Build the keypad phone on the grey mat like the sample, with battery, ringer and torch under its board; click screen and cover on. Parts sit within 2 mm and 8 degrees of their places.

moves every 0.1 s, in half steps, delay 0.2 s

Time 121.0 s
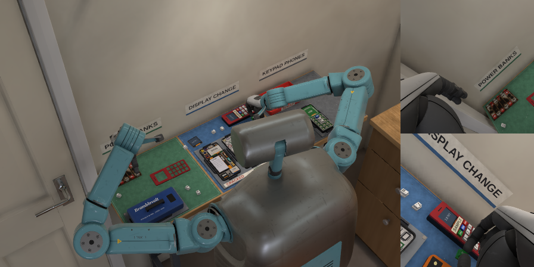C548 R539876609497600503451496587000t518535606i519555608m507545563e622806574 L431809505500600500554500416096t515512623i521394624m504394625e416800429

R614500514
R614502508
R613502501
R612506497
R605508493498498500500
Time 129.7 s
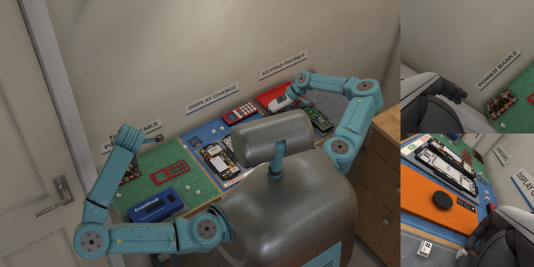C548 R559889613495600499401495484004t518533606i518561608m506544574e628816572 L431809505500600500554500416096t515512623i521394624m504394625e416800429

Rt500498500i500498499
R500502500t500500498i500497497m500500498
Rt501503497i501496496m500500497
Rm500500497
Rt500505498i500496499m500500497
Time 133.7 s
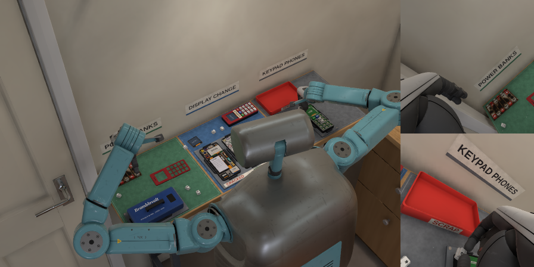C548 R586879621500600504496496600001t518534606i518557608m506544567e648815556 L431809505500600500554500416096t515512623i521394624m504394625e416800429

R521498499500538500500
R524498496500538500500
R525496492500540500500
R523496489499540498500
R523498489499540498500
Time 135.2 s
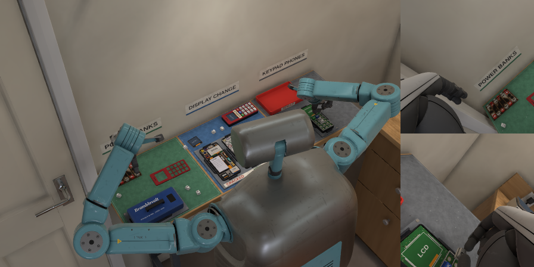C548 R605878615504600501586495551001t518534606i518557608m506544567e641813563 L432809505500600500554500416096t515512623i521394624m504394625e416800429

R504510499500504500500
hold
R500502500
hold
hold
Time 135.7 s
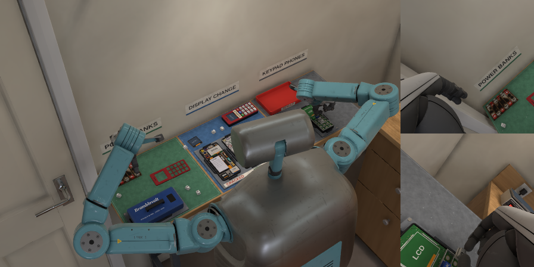C548 R606880614505600501589495545001t518534606i518557608m506544567e640813563 L431809505500600500554500416096t515512623i521394624m504394625e416800429

R500502498
R500504498
R503508495
R504510493501498502500
R504512493
R504512493502498500500
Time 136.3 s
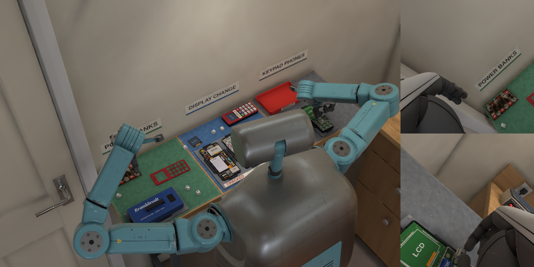C548 R607881613505600502589495545001t518534606i518557608m506544567e640814563 L431809505500600500554500416096t515512623i521394624m504394625e416800429

R503512497
R502510499
hold
R500502500
R498502500
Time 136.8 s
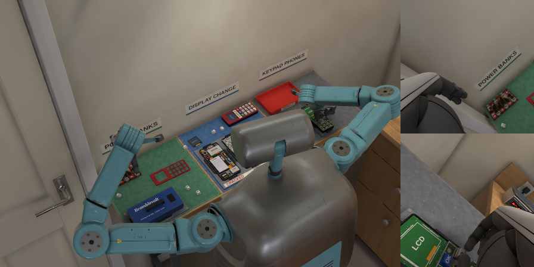C548 R608884612504600503588495546001t518534606i518557608m506544567e642815562 L431809505500600500554500416096t515512623i521394624m504394625e416800429

hold
R500500500
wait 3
Rt500501499i500499499
Rt499500500i500499500
Rt500499500i500501500
Rt500498500i500502500
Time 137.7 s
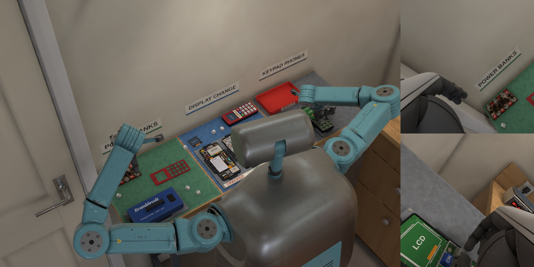C548 R607884612504600503588495546001t518534606i518557608m506544567e641815562 L431809505500600500554500416096t515512623i521394624m504394625e416800429

Rt501497500i500503500
Rt500499500i499503500m500500502
R500498500m500500505
R498494500m500500506
R492488500500496500500m500500502
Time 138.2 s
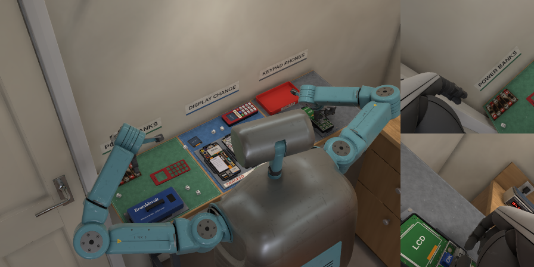C548 R607884612504600503588495546005t518532606i518560608m506544567e641815562 L431809505500600500554500416096t515512623i521394624m504394625e416800429

R481482503500490500500m500500502
R464480505500484500500i500501499m500500502
R445482507498476501500
R430486507498470501500m500500502
R419488509500464500500
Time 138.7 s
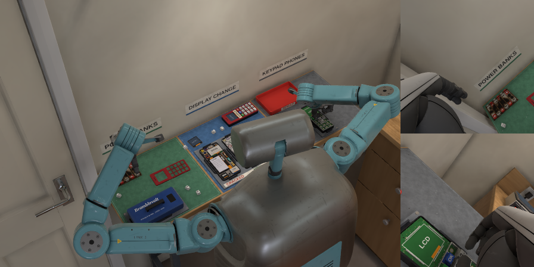C548 R603881613504600503585495552005t518532606i518562608m506543572e640814563 L432809505500600500554500416096t515512623i521394624m504394625e416800429

R415492510500462500500e457484531
R413494509500460502500
R414494505500460502500
R415496502500462502500
R416496500500462500500
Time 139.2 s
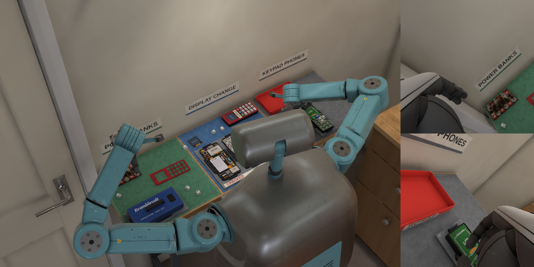C548 R582878614503600503564496577006t518532606i518563607m506543574e631811570 L431809505500600500554500416096t515512623i521394624m504394625e416800429

R418498498500462500500
R419500496500460502500e463490517
R421500495500460502500
R419500494500462502500
R419502494500462502500
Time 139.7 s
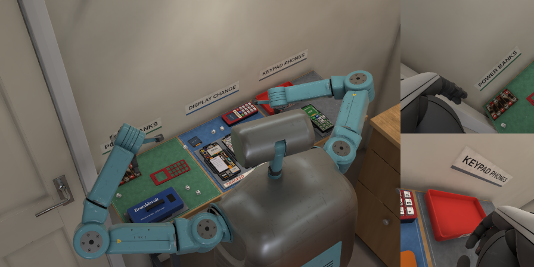C548 R560877614501600503533496594006t518532606i518563607m506543574e620809575 L431809505500600500554500416096t515512623i521394624m504394625e416800429

R419504494500462500500
R421506493500460500500e458496512
R419506492500460502500e458496510
R419506494500462502500e456498510
R419508494500462502500
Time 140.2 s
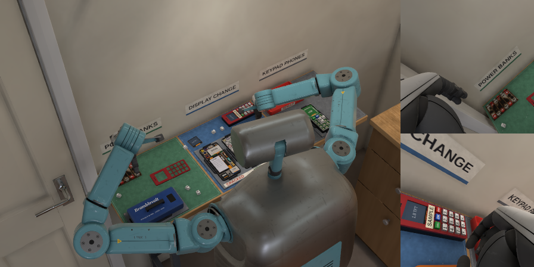C548 R539878612500600503498497600006t518532606i518563607m506543574e609808579 L431809505500600500554500416096t515512623i521394624m504394625e416800429

R421510495500462500500
R423512493500462502500
R425514494500464502500
R437516495500470502500e462506503
R453516497502478500500e467504502
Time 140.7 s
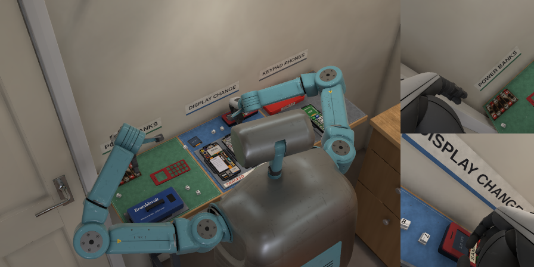C548 R517880609499600502463497593006t518532606i518563607m506543574e597809581 L431809505500600500554500416096t515512623i521394624m504394625e416800429

R469516499502484500500
R484514498
R496508499
hold
hold
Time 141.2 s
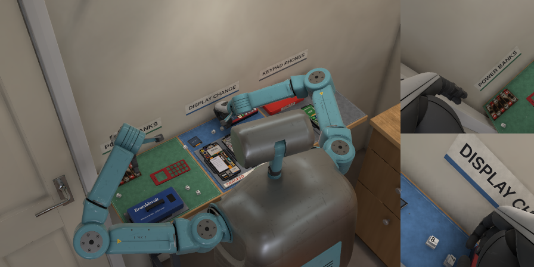C548 R506885608498600502447497585006t518532606i518563607m506543574e589811581 L431809505500600500554500416096t515512623i521394624m504394625e416800429

hold
R500504498
R500508494501500502500
R500516492
R500520492502500500500
R500518494502500500500
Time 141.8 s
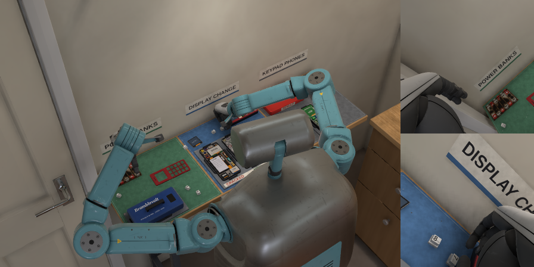C548 R506886607497600503447496585006t518532606i518563607m506543574e589812581 L431809505500600500554500416096t515512623i521394624m504394625e416800429

R499514496
hold
hold
hold
Rt500505500i500495500
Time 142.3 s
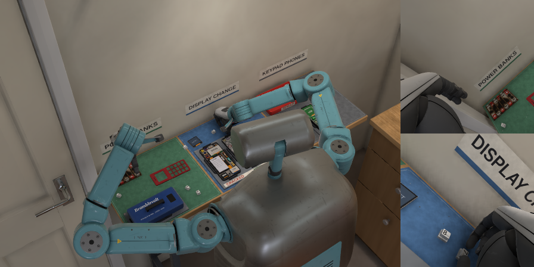C548 R506890606497600504447495585006t518532606i518563607m506543574e589815581 L431809505500600500554500416096t515512623i521394624m504394625e416800429

hold
hold
Rt500500501i500498500
R500502500t500499499i500498499
Rt501501498i501496498m500500497
Rt501503497i501496497
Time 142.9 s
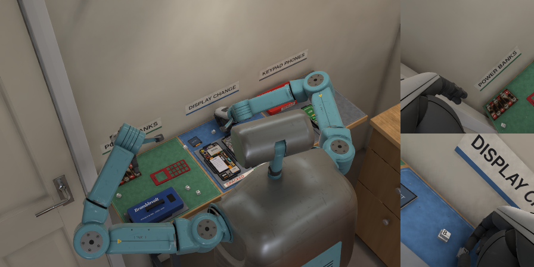C548 R506890606497600504447495585001t517536607i518559608m506543574e589815581 L431809505500600500554500416096t515512623i521394624m504394625e416800429

Rt501505498i501495498m500500497
Rt500505498m500500497
Rm500500497
R500500500m500500497
Rm500500497
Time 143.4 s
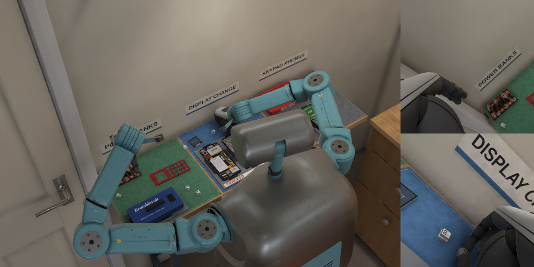C548 R506890606497600504447495585001t518534606i519558608m506543571e589815581 L431809505500600500554500416096t515512623i521394624m504394625e416800429

hold
R500496500m500500497
R500490500
R504480501500498500500
R510470500500496500500m500501498
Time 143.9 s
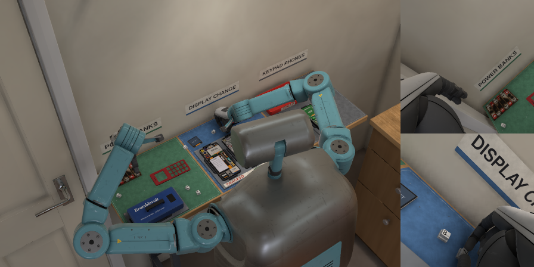C548 R506889606497600504447495585001t518534606i519558608m506544566e589815581 L431809505500600500554500416096t515512623i521394624m504394625e416800429

R522466501500490500500
R539470499500482500500e553474495
R556476499500474502500
R571484497498468501500
R579492497498462500500
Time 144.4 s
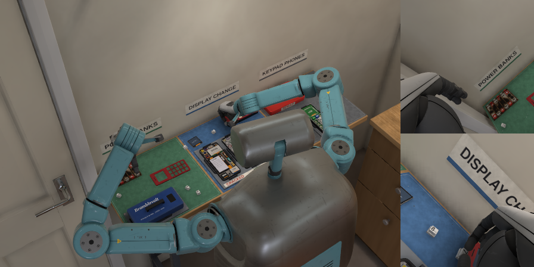C548 R512882606496600504439495579002t518534606i519558608m506544563e596810581 L431809505500600500554500416096t515512623i521394624m504394625e416800429

R581494498498460500500
R581494498498462500500
R581494498498462500500e581506465
R581494498498462500500e571512464
R581494498498462500500
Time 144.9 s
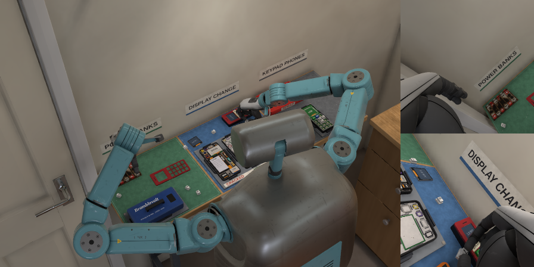C548 R533879606495600501416495554002t518534606i519558608m506544563e620808575 L431809505500600500554500416096t515512623i521394624m504394625e416800429

R579492497500460500500
R581496496500460500500
R581496498498460500500
R579494497498460500500
R579494497498460500500
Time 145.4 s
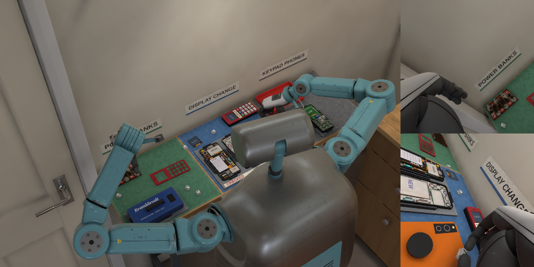C548 R554878606495600499403495522002t518534606i519558608m506544563e637812566 L431809505500600500554500416096t515512623i521394624m504394625e416800429

R580496495498460501500
R579498497500460502500
R579500497500460500500
R581500498500460498500
R579500497499460498500
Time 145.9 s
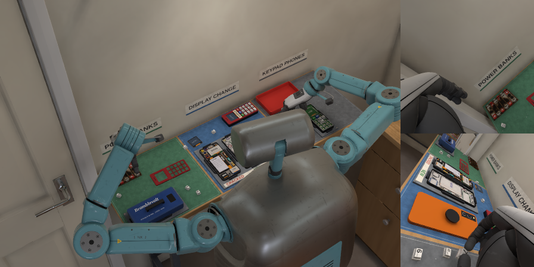C548 R576877605494600496401494487002t518535606i519558608m506544563e644815560 L431809505500600500554500416096t515512623i521394624m504394625e416800429

R577504497498462500500
R573508498500464500500
R563512497500470498500
R548512499500476498500
R529514499499484498500
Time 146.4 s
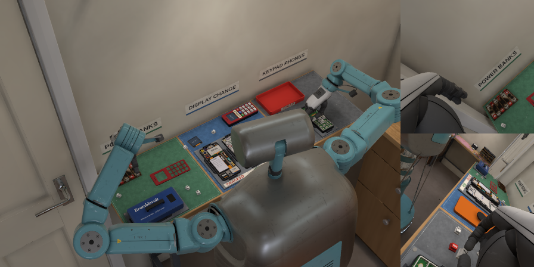C548 R596877605496600494411493455002t518535606i519558608m506544563e645815559 L431809505500600500554500416096t515512623i521394624m504394625e416800429

R515512500
R504508499500498498500
R502504500
hold
hold
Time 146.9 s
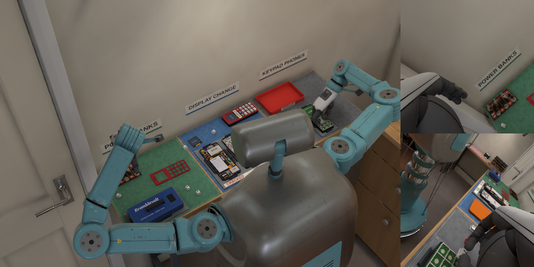C548 R602880604497600493416494446002t518535606i519558608m506544563e643816560 L431809505500600500554500416096t515512623i521394624m504394625e416800429

hold
R500502498
R500506498498500500500
R501510494496502499500
R500512494497502497500
R501514494497502497500
R501512496
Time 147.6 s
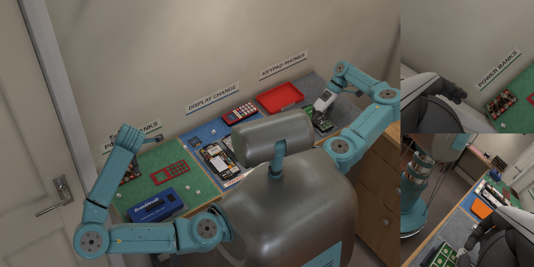C548 R602882604498600492415494447002t518535606i519558608m506544563e643816561 L431809505500600500554500416096t515512623i521394624m504394625e416800429

R500510498
R500510498
R500508500
R500504500
R500502500
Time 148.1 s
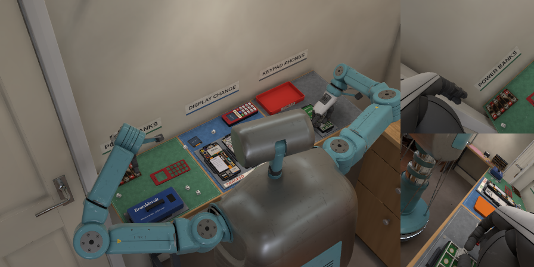C548 R602885603499600491415494447002t518535606i519558608m506544563e643817561 L431809505500600500554500416096t515512623i521394624m504394625e416800429

hold
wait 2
Rt500503499i500498499
Rt501500500i500499500
Rt500499500i500501500
Rt500498500i500502500
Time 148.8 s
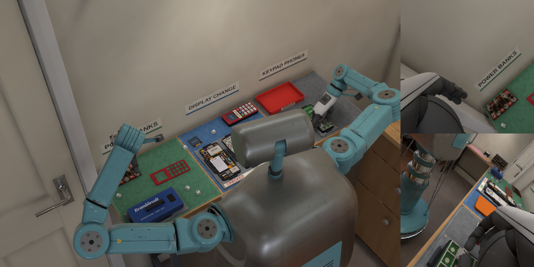C548 R602885603499600491415494448002t518534606i518558608m506544563e643817561 L431809505500600500554500416096t515512623i521394624m504394625e416800429

hold
Rt500499500i500503500m500499504
R500498500m500499507
R500494500i500501500m500498507
R496486501m500500506
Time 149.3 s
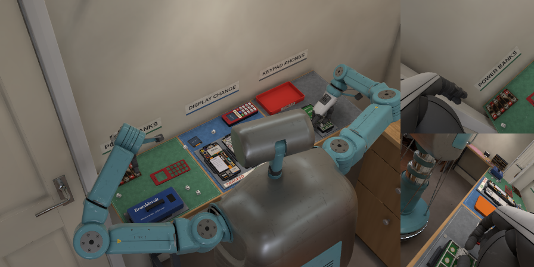C548 R602885603499600491415494447004t518533606i518561608m506544565e643817561 L431809505500600500554500416096t515512623i521394624m504394625e416800429

R487480501m500500504
R470478503502502500500t500499500i500501500m500501503
R451482504
R430488507502504500500
R409496508503504503500m500500501
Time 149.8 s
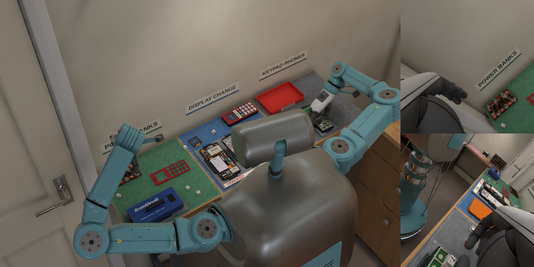C548 R598881603499600491415495448005t518532606i518562608m506543573e643816561 L432809505500600500554500416096t515512623i521394624m504394625e416800429

R401504508503504503500
R403510509503504503500
R416514506503504503500
R437516505503504503500e470496521
R460516502e480500514
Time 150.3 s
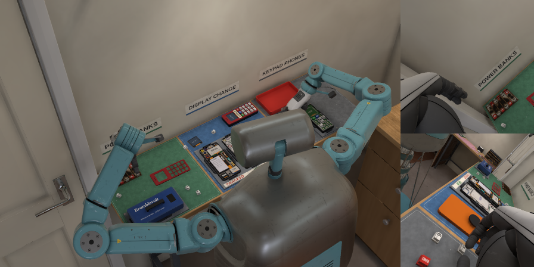C548 R574881605497600494413495451006t518532606i518562608m506543574e635816567 L431809505500600500554500416096t515512623i521394624m504394625e416800429

R481512501e490500506
R496510501e495502503
hold
R500502500
hold
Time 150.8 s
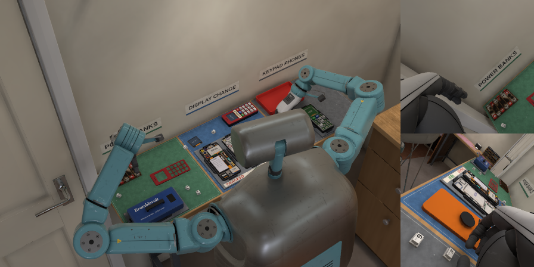C548 R567884605496600495412494452006t518532606i518562608m506543574e630816570 L431809505500600500554500416096t515512623i521394624m504394625e416799429

hold
R501502496
R502506492502500500500
R503510486504500501500
R504514484
R505518489502500500500
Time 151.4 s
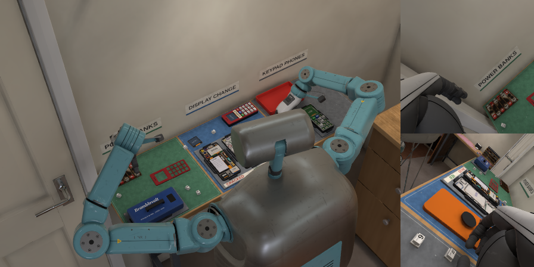C548 R567885605496600496412494452006t518532606i518562608m506543574e631817570 L431809505500600500554500416096t515512623i521394624m504394625e416799429

R501518494
R500514498
R500508500
R500504500
hold
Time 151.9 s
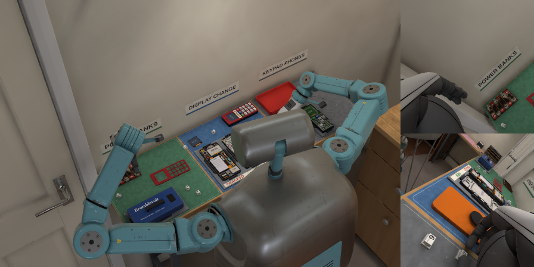C548 R568889602496600497413495452006t518532606i518562608m506543574e633818569 L431809505500600500554500416096t515512623i521394624m504394625e416799429

hold
Rt500503500i500497500
Rt500505500i500495500
Ri500495500
Ri500495500
Rt500498500i500498499
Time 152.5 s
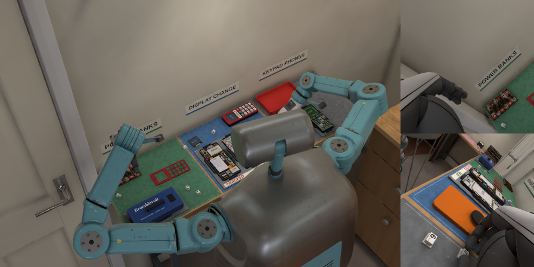C548 R568890602496600497412495452003t518534606i518560608m506543574e632818569 L431809505500600500554500416096t515512623i521394624m504394625e416799429

Rt501501498i501496497m500500498
Rt501503497i501495496m500500497
Ri501496498m500500497
Rt500506498m500500497
Rm500500497
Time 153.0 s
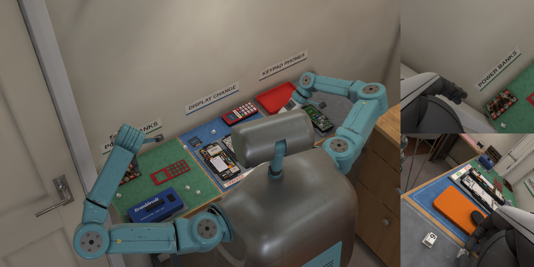C548 R568890602496600497412495452002t518534606i518557607m507543573e632818569 L431809505500600500554500416096t515512623i521394624m504394625e416799429

Ri501495498m500500497
Rm500500497
R500496500
R504490501t500505497m500500497
R516482502
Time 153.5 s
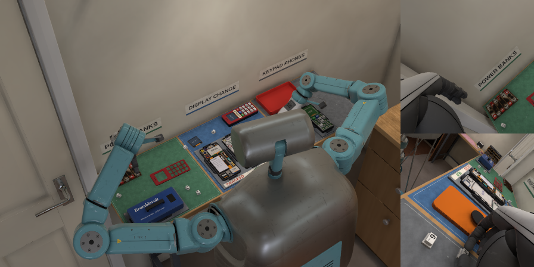C548 R568890602496600497412495452001t518534606i519558608m507543568e632818569 L431809505500600500554500416096t515512623i521394624m504394625e416799429

R534474502500498500500m500500497
R559468504498496500500
R581466506498496500500
R598470506498496500500m500501499
R608476506496494499500
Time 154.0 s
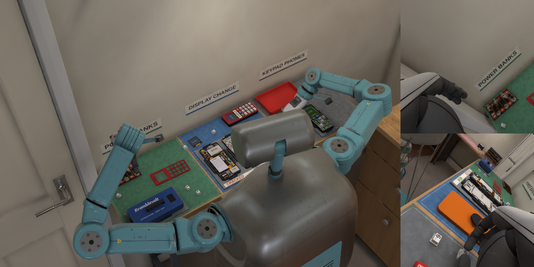C548 R575884603496600497413495451001t518534606i519558608m507544564e636817566 L431809505500600500554500416096t515512623i521394624m504394625e416799429

R608482506
R602490505497496497500
R583498504499496498500
R561504503499496498500
R534508502
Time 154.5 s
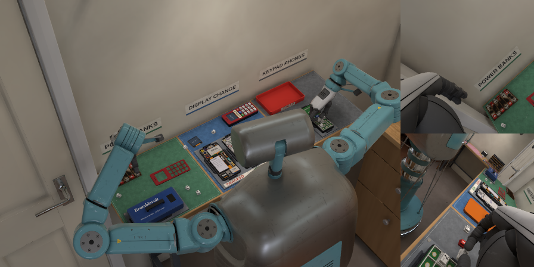C548 R602878605496600495415494448002t518534606i519558608m507544563e644816559 L431809505500600500554500416096t515512623i521394624m504394625e416800429

R516510502
hold
hold
hold
R500502498
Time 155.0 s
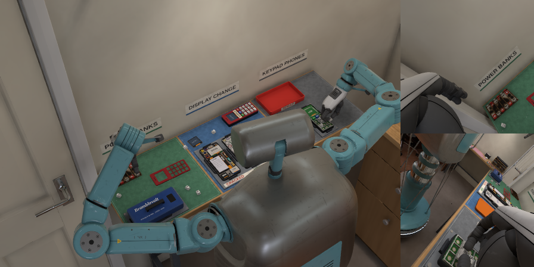C548 R611880606497600494416494446002t518534606i519558608m507544563e645817559 L431809505500600500554500416096t515512623i521394624m504394625e416799429

R500506498500502500500
R503510497498504500500
R503512495498506500500
R504512493
R502512492500504498500
R501510496
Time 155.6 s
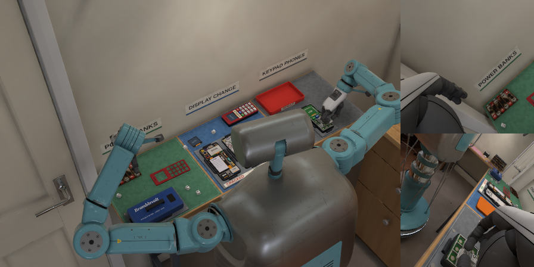C548 R611882605497600493415494448002t518534606i519558608m507544563e645817558 L431809505500600500554500416096t515512623i521394624m504394625e416799429

R502510499500502500500
R500508500
R500508500
hold
R500504500
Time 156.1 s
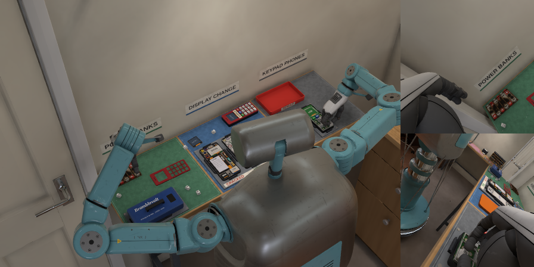C548 R612884604498600493413495450002t518534606i519558608m507544563e646817558 L431809505500600500554500416096t515512623i521394624m504394625e416799429

hold
hold
hold
hold
hold
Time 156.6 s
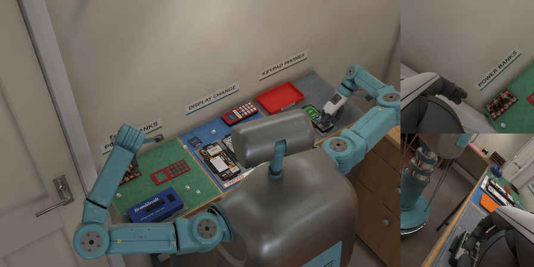C548 R612885604498600493413495450002t518534606i519558608m507544563e646818558 L431809505500600500554500416096t515512623i521394624m504394625e416799429

hold
hold
hold
hold
hold
hold
hold
hold
Rt501506497m500501499
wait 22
